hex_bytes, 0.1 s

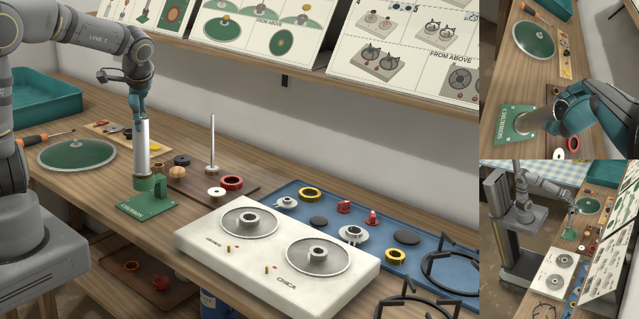R -230 464 1142, 6 98 -21, -14 22 97, 32, tips 14 17 104, 18 61 105, 3 62 105. Base. Camera 1499, 1 43 90, 100 -2 0

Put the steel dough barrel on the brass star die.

7F78077F87E17F180DC81800800800800800800800800800800800800
